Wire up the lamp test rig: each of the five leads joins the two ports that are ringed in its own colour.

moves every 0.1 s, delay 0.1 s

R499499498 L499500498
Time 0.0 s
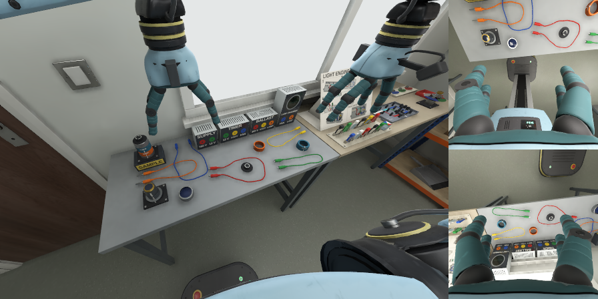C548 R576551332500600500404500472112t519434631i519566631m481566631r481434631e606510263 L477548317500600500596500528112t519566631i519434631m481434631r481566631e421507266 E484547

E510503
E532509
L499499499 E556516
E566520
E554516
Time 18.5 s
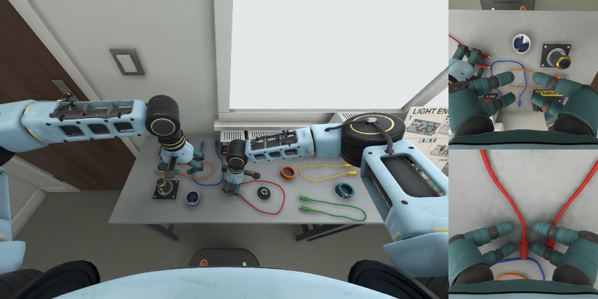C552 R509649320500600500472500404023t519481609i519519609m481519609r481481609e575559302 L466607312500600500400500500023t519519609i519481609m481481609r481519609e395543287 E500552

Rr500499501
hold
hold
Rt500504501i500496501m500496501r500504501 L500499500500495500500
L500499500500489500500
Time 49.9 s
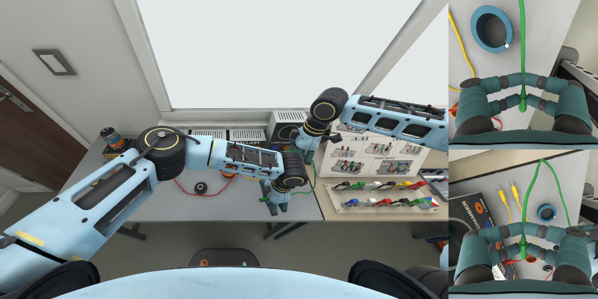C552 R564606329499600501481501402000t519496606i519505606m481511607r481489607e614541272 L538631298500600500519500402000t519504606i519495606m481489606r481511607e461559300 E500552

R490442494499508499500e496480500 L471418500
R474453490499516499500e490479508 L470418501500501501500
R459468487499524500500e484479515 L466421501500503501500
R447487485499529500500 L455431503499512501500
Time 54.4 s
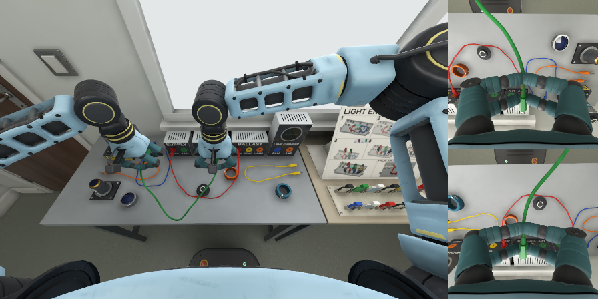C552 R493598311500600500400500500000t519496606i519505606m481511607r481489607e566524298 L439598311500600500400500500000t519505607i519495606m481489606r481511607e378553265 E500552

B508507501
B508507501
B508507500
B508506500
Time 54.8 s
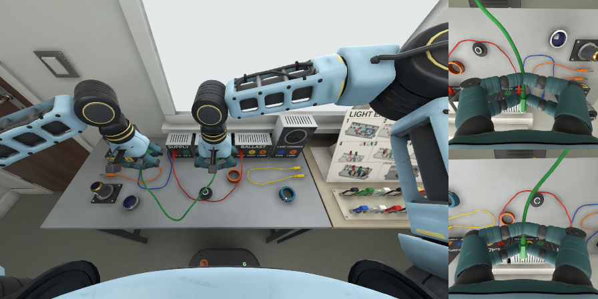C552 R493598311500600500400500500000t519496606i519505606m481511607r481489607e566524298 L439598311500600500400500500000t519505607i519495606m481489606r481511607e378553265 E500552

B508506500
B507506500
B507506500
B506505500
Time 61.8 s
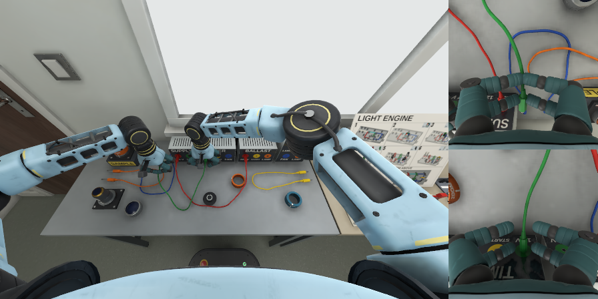C552 R480634335500600501400500499023t519480609i519520609m481520609r481480609e546548303 L439632326500600500400500500000t519504606i519495606m481489606r481511607e386565275 E500552

R563472477e566467500 L560513501500499500500
R564479479498501500500e563473495 L551514503
R554485482 L534516506
R537491487 L517514506
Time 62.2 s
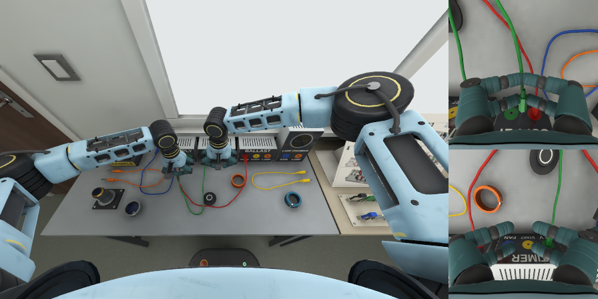C552 R499624328499600501400499500023t519480609i519520609m481520609r481480609e566538302 L457637326500600499400500499000t519504606i519495606m481489606r481511607e396570285 E500552

L506509504
R507498497
hold
R501499499
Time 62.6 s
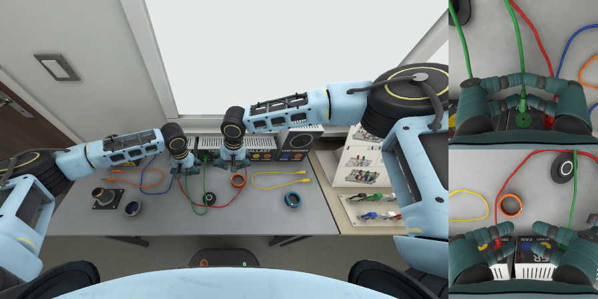C552 R506623326500600500400500500023t519480609i519520609m481520609r481480609e571536301 L460640328500600499400500499000t519504606i519495606m481489606r481511607e398571286 E500552

hold
hold
hold
L500498504500499500500
L500497509499498500500
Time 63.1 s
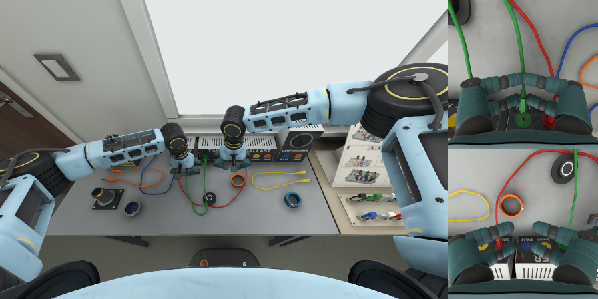C552 R506623326500600500400500500023t519480609i519520609m481520609r481480609e571536301 L460640328500600499400500499000t519504606i519495606m481489606r481511607e398571286 E500552

L500497512
L500498513
L500499512
L500500512
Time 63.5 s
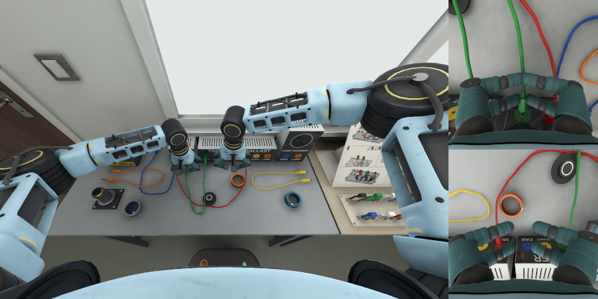C552 R506623326500600500400500500023t519480609i519520609m481520609r481480609e571536301 L459639332500600498400500497000t519504606i519495606m481489606r481511607e400571287 E500552

L500500511
L500499511m500520482
Lr500480481
L501499505
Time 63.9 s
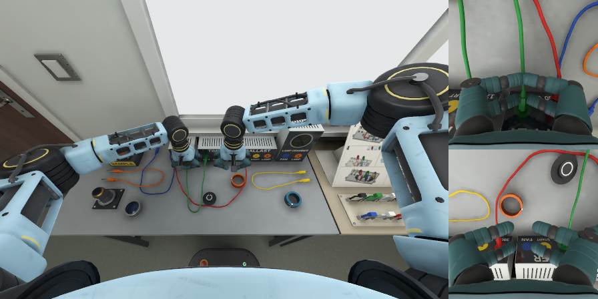C552 R506623326500600500400500500023t519480609i519520609m481520609r481480609e571536301 L459640336500600498400500497000t519504606i519495606m481489607r481511607e402571289 E500552

hold
hold
L500499501
L500499499
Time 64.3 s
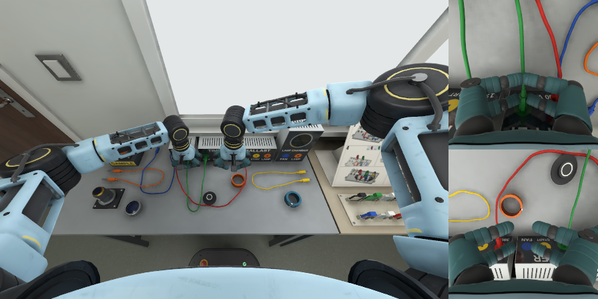C552 R506623326500600500400500500023t519480609i519520609m481520609r481480609e571537302 L460640337500600499400500497000t519504606i519495606m481489607r481511607e402571290 E500552

hold
hold
hold
hold
hold
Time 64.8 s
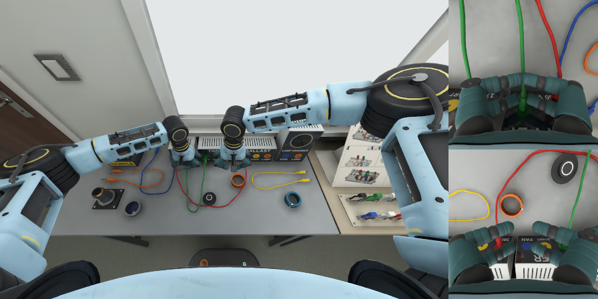C552 R506623326500600500400500500023t519480609i519520609m481520609r481480609e571536301 L459640336500600498400500497000t519504606i519495606m481489607r481511607e401571289 E500552

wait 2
Lt500490491i500516485m500518484r500481483
Lt500499497i500505494m500509493r500490492
Lt500511502i500491501m500496500r500503500
Lt500515503i500486503m500491502r500508502
Lt500515503i500485503m500491502r500509502
Lt500508501
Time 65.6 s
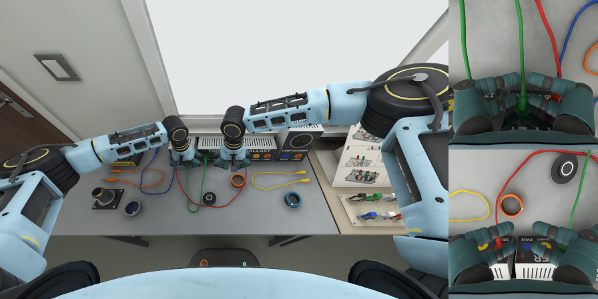C552 R506623326500600500400500500023t519480609i519520609m481520609r481480609e571536301 L459640336500600499400500497018t519518609i519484608m481483608r481517609e401571288 E500552

Lt500502500i500496501m500497501r500503500
Lt500499500
R506496498500504500500 L500493496i500501500m500501500r500499500e498493501
R516490496500511500500 L501482492e495490500
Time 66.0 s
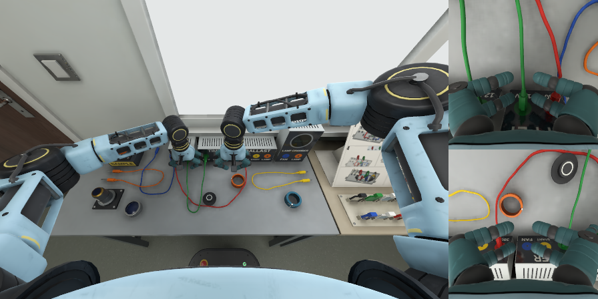C552 R506623326500600500400500501023t519480609i519520609m481520609r481480609e571536301 L459639336500600498400500497024t519520609i519480609m481480609r481520609e401571288 E500552

R531480493500520500500 L509471487500506500500
R544471489500530500500 L525466484500516500500
R555464487500537500500e550476472 L545468484500528500500
R561461486499541500500e554477465 L563475485500540500500
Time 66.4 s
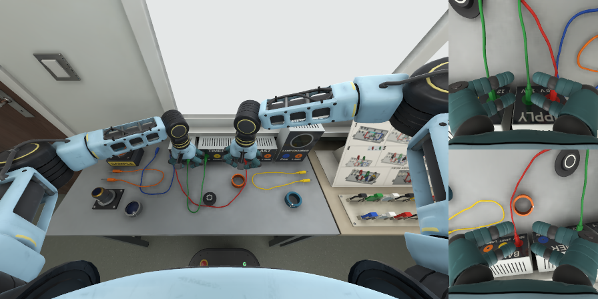C552 R519614323500600501405500530023t519480609i519520609m481520609r481480609e584530295 L466629331500600499401501512023t519520609i519480609m481481609r481519609e402567290 E500552

R565459486499543500500e555480458 L573481486500547500500
R565459485499544500500e554487453 L578484487500551500500
R565458485499545499500e552493449 L578484486501551500500
R564458484499545499500e549507449 L578483486501551499500
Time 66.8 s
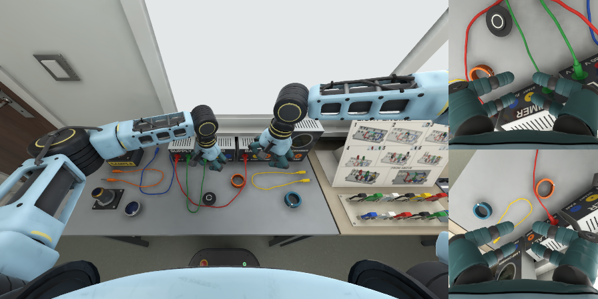C552 R540600318499600501431499573023t519480609i519520609m481520609r481480609e603525279 L491623327499600499423500564023t519520609i519480609m481481609r481519609e420565299 E500552

R562459485499543499500e544515450 L576484486501550499500
R558462485499541499500 L572485487500548499500
R550467487499535499500 L562487489500541499500
R539474490499528499500 L548489492501532499500
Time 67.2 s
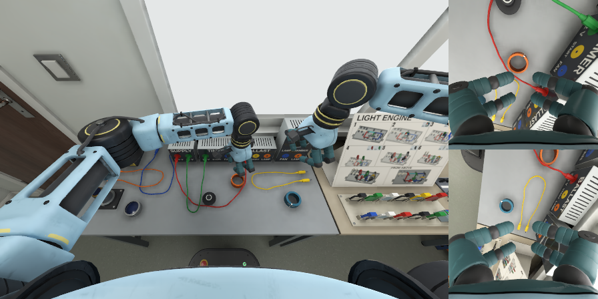C552 R560587314498600501473499596023t519480609i519520609m481520609r481480609e617530262 L516618323499600499470501595023t519520609i519480609m481481609r481519609e442562303 E500552

R526482493499519499500 L531493494501522498500
L515496497
hold
hold
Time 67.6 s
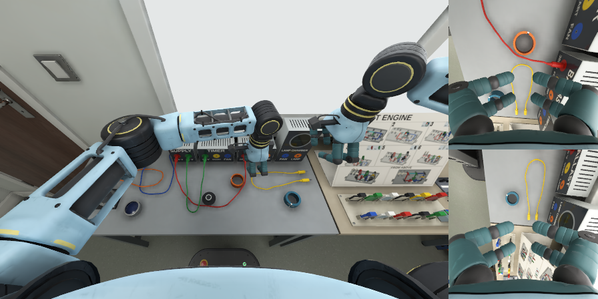C552 R566583313499600500489500599023t519480609i519520609m481520609r481480609e619533257 L524616322500600500489500599023t519520609i519480609m481481609r481519609e450561302 E500552

hold
R500499499
hold
hold
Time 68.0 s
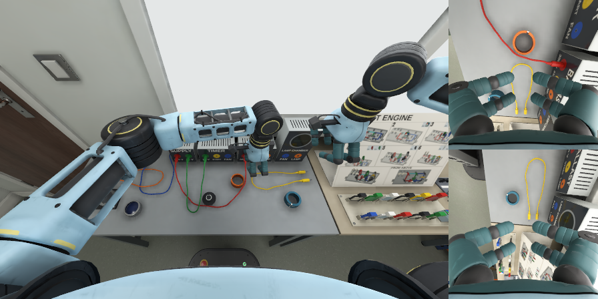C552 R567583313499600500489500599023t519480609i519520609m481520609r481480609e619533257 L524616322500600500489500599023t519520609i519480609m481481609r481519609e450561302 E500552

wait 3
R498499499
R497499499 L498499499
hold
hold
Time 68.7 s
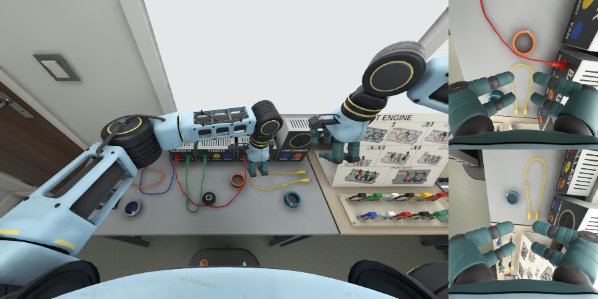C552 R566583313499600500489500599023t519480609i519520609m481520609r481480609e619533258 L524616322500600500488500599023t519520609i519480609m481481609r481519609e449561302 E500552

L498500499
hold
hold
B500498500
B500491500
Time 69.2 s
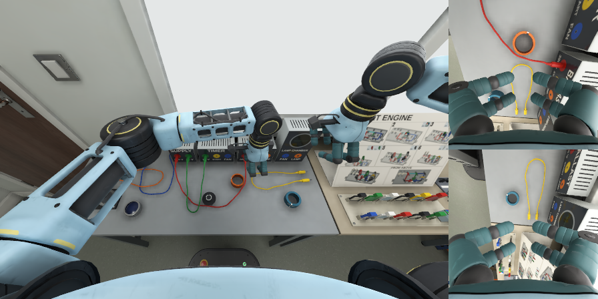C552 R566583313499600500489500599023t519480609i519520609m481520609r481480609e619533258 L524616322500600500488500599023t519520609i519480609m481481609r481519609e449561302 E500552

B500479501
B499467501
R504501499500500500500 L504500499500500501500 B499457501
B499449501
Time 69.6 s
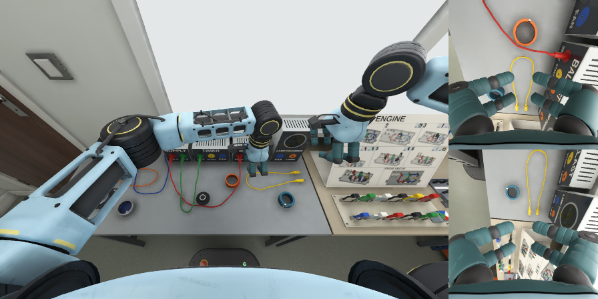C552 R567583313500600500489500599023t519480609i519520609m481520609r481480609e620533257 L524616322500600500488500599023t519520609i519480609m481481609r481519609e450561302 E500552

B500443501
B499441501
B499442501
B499445502
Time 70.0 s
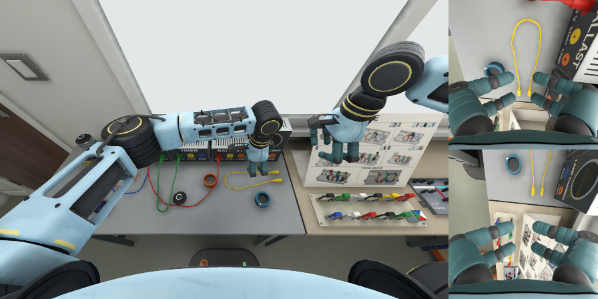C552 R566583313500600500489500599023t519480609i519520609m481520609r481480609e619532258 L524617322500600500488500599023t519520609i519480609m481481609r481519609e449561302 E500552

B500450502
B500457501
L497499500 B499467500
B499479500
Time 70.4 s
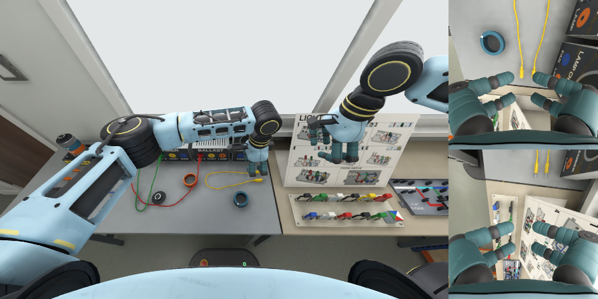C552 R565583313500600500489500599023t519480609i519520609m481520609r481480609e618532258 L523617322499600500488500599023t519520609i519480609m481481609r481519609e448561302 E500552

R497498498
hold
hold
hold
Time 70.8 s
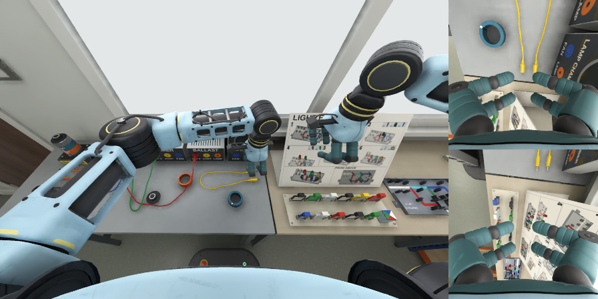C552 R566583313500600500489500599023t519480609i519520609m481520609r481480609e619532258 L523616322500600500488500599023t519520609i519480609m481481609r481519609e449561302 E500552

hold
hold
hold
hold
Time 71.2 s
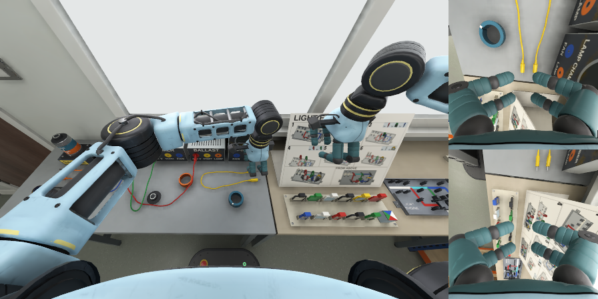C552 R566583313500600500489500599023t519480609i519520609m481520609r481480609e619533258 L523616322500600500488500599023t519520609i519480609m481481609r481519609e449561302 E500552

hold
hold
hold
hold
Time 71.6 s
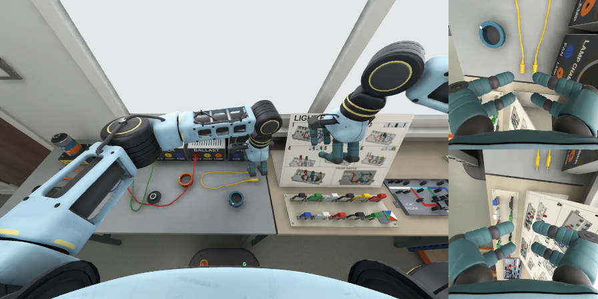C552 R566583313500600500489500599023t519480609i519520609m481520609r481480609e619532258 L524616322500600500488500599023t519520609i519480609m481481609r481519609e450561302 E500552

hold
hold
L498514499
L499530499500501500500
L499551498
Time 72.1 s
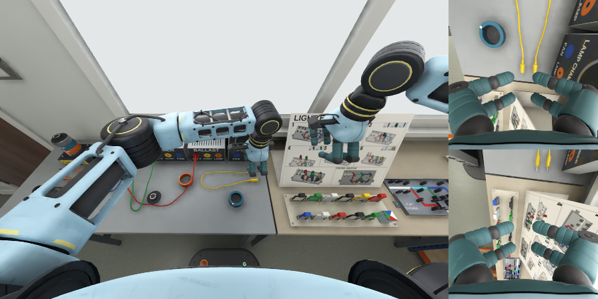C552 R566583313500600500489500599023t519480609i519520609m481520609r481480609e619532258 L523619322500600500488500599023t519520609i519480609m481481609r481519609e450563302 E500552

L499563498500502499500
L498566498
L498560498501501499500
L498549498
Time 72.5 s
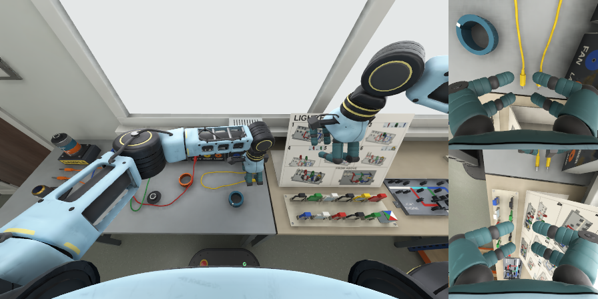C552 R566583313500600500489500599023t519480609i519520609m481520609r481480609e619532258 L523639322500600499490501600023t519520609i519480609m481481609r481519609e451573299 E500552

L499537498
L499523499
hold
Lm500499501
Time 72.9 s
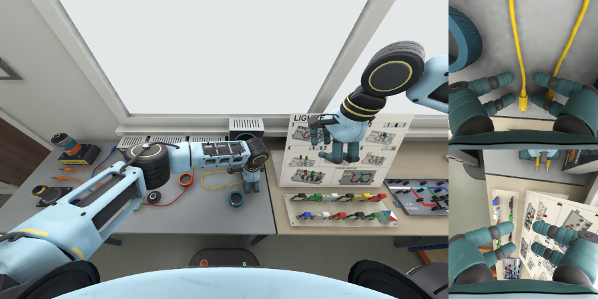C552 R566583313500600500489500599023t519480609i519520609m481520609r481480609e619533258 L524650322500600500491500600022t519519608i519481608m481481608r481519608e453577298 E500552

Lr500501501
hold
Lt500501502i500499502m500498502r500502502
hold
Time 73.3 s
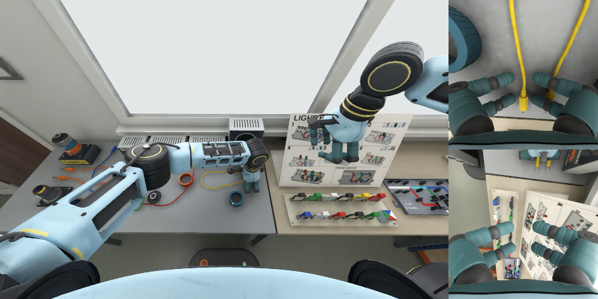C552 R566583313500600500489500599023t519480609i519520609m481520609r481480609e619533259 L524650322500600500491500600022t519519608i519481608m481481608r481519608e453577298 E500552

hold
Lt500496501i500504501m500504501r500496501
hold
Lt500496501r500496501
Lt500496501i500503501m500504501r500496501
Li500503502m500503502r500496502
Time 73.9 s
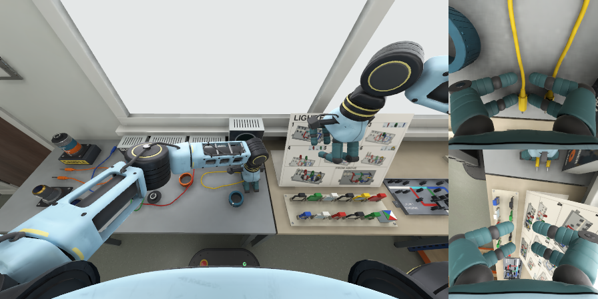C552 R566583313500600500489500599023t519480609i519520609m481520609r481480609e619532258 L524650322500600500490500600012t519514607i519486607m481486607r481514607e453577298 E500552

Lt500497502i500503502m500501502r500499502
Lt500497502i500503502m500498502r500502502
Lt500496501i500504501
Lt500496501
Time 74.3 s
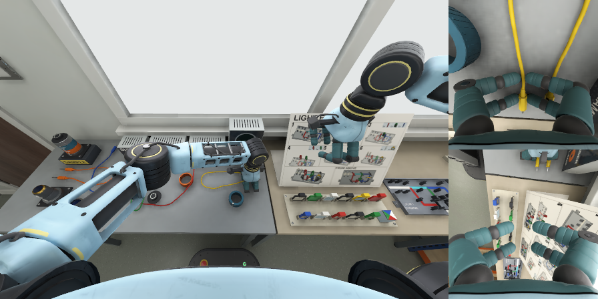C552 R566583313500600500489500599023t519480609i519520609m481520609r481480609e619532258 L524650322500600500490500600002t519509608i519490608m481487608r481513608e453577298 E500552

Lt500496502i500503502
Li500503502
Lt500501501i500499501r500501501
Lt500496497i500508495m500509495r500491495
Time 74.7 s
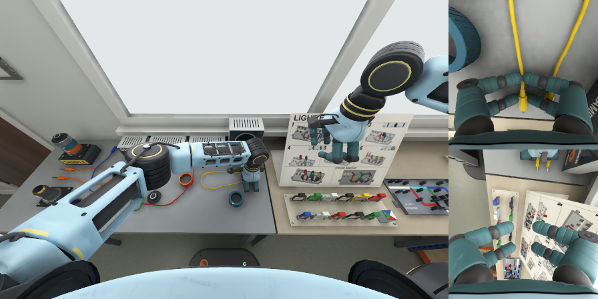C552 R566583313500600500489500599023t519480609i519520609m481520609r481480609e619532258 L524650322500600500490500600000t519506608i519491608m481486608r481513608e453577298 E500552

Lt500490491i500516486m500517487r500483487
Lt500486488i500520480m500521481r500479481
Lt500487489i500519481m500520482
L498496500i500518483r500481483e500496502
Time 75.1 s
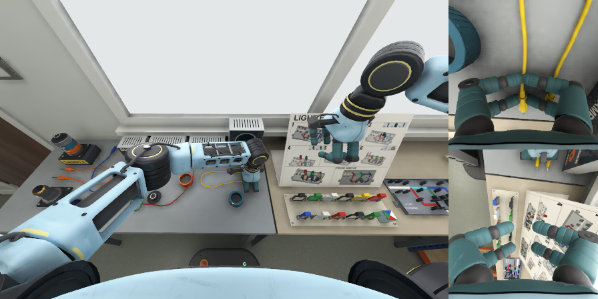C552 R566583313500600500489500599023t519480609i519520609m481520609r481480609e619532258 L523651322500600500490500600000t519505606i519493606m481488606r481510606e453577298 E500552

L498481499e497488506
R492498502 L493466494
R480494505 L484455485
R463492510 L470453472i500518482
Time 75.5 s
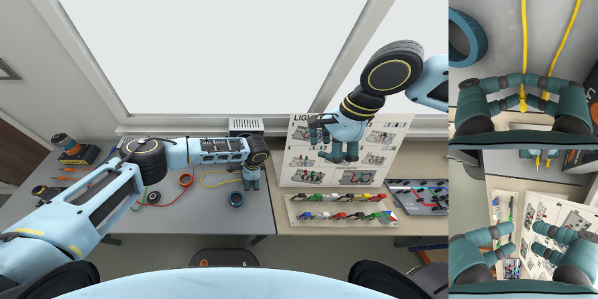C552 R564582313500600500489500599023t519480609i519520609m481520609r481480609e617531259 L521642320500600500490500600000t519505606i519493606m481488606r481510606e448572300 E500552

R447494515500501500500 L456454460
R438506519e460473545 L448456452
R436525520e456481548 L445458450
R442544517501501500500e457493546 L451463454
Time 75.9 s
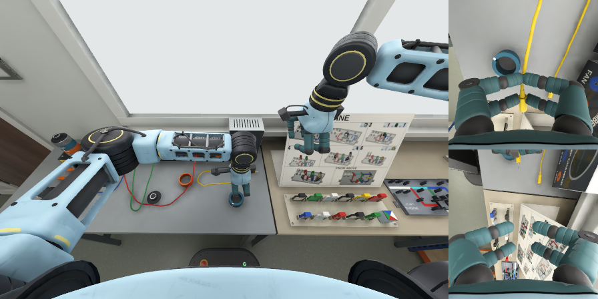C552 R546583320501600499490501599023t519480609i519520609m481520609r481480609e606522274 L507627306501600501490499600000t519505606i519493606m481488606r481510606e430567301 E500552

R451558514e460506544 L461471463
R459564512501501501500e465515539 L474481474
R465564511e465520536 L485489486
R470557509e470520529 L494495494
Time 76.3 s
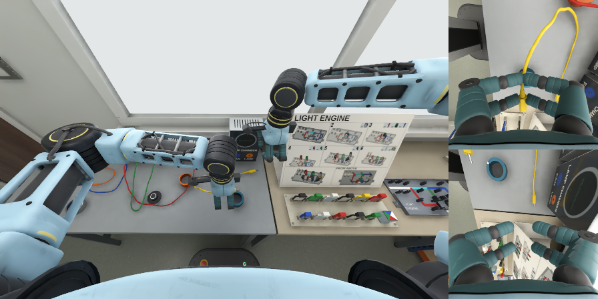C552 R531604325501600499491501600023t519480609i519520609m481520609r481480609e593525288 L496619296501600501490499600000t519505606i519493606m481488606r481510606e420564300 E500552

R476545506
R484530503
R492516501
L500500498500500501500
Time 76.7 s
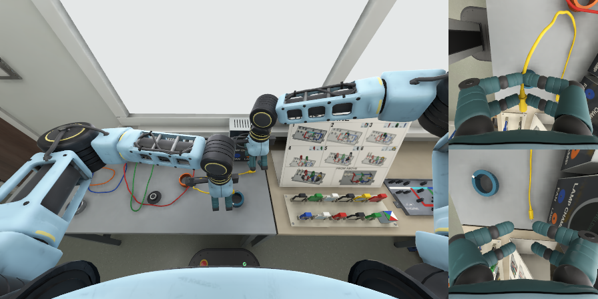C552 R524616326501600499491501600023t519480609i519520609m481520609r481480609e586530294 L496619295500600500490500600000t519505606i519493606m481488606r481510606e420564299 E500552

hold
L500500499
hold
hold
hold
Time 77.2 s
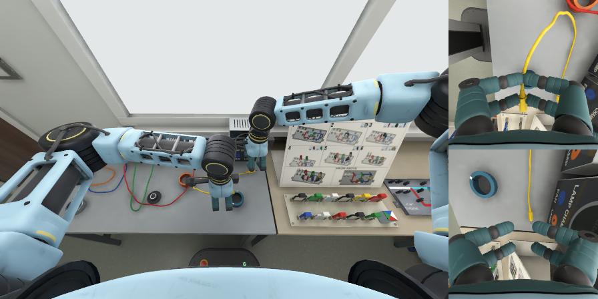C552 R524617327500600500491500600023t519480609i519520609m481520609r481480609e586530294 L496619296500600500490500600000t519505607i519493606m481488606r481510606e420564300 E500552

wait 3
R501500499 L501500499
hold
hold
R500499499
hold
hold
R500506499t500491503i500509503m500509503r500491503
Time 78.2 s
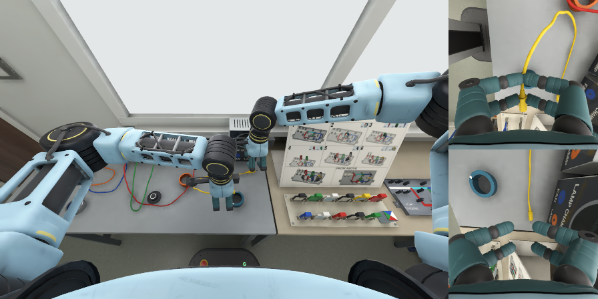C552 R524616327500600500491500600023t519480609i519520609m481520609r481480609e586530294 L496619296500600500490500600000t519505607i519493606m481488606r481510607e420564300 E500552

R500514499500498500500t500482510i500518511m500519511r500481511
R500523498500496500500t500483510r500483510
R500528498500495500500m500512507
R500534498500494500500e492515508
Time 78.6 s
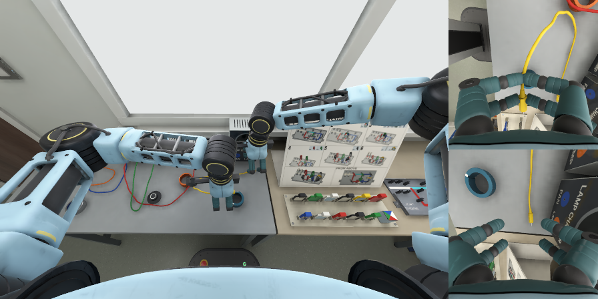C552 R524623327500600500488500599056t519463619i519536619m481536619r481464619e585533295 L496619296500600500490500600000t519505607i519494606m481488606r481510607e420564300 E500552

R500538498500493500500e492518508
R500538498501494500500e493523508
R500536498501495500500i500501500e498529506
R500530498
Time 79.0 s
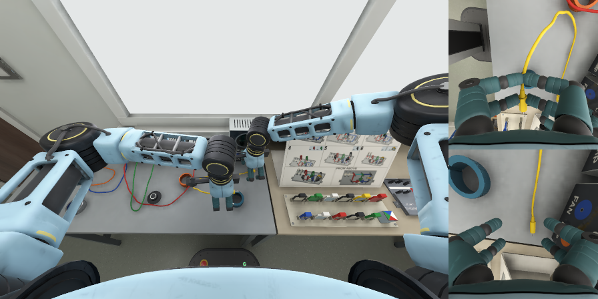C552 R525636326500600500481500598059t519462620i519537620m481538620r481463620e583541298 L496619296500600500490500600000t519505607i519494606m481488606r481510607e420564300 E500552

R500526499
R500521499
R500518499
R500515498
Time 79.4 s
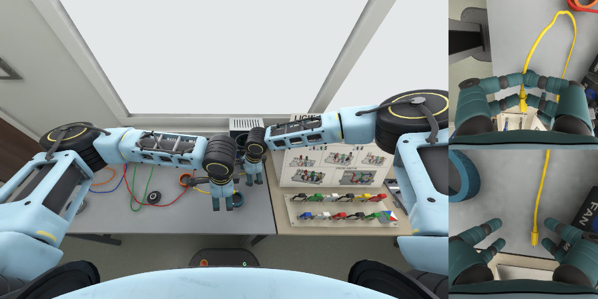C552 R525644326500600500480500598059t519462620i519538620m481538620r481463620e582546299 L496619296500600500490500600000t519505607i519494606m481488606r481510607e420564300 E500552

R500513499
R500509499e501509500
hold
hold
